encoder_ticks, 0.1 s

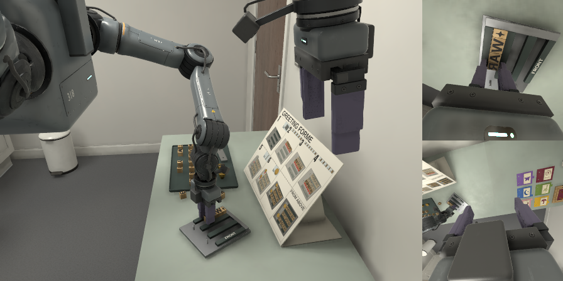R joints -26 141 33 97 -70 37 135, 512 -358 532, 15 -1 -99, -1 -100 1, 94. L joints 72 16 -116 94 -60 -20 19, 364 65 36, 0 0 -100, 54 -84 0, 28. Torso joints 700. Base. Camera 348 -714 697, 4 89 -45, 100 -6 -2
1752,3657,2419,3157,1255,2473,3579,94,2863,2230,723,3119,1371,1821,2268,28,700,0,0,2048

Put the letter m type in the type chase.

1752,3657,2419,3157,1255,2473,3579,94,2870,2235,727,3130,1363,1823,2274,28,700,0,0,2048
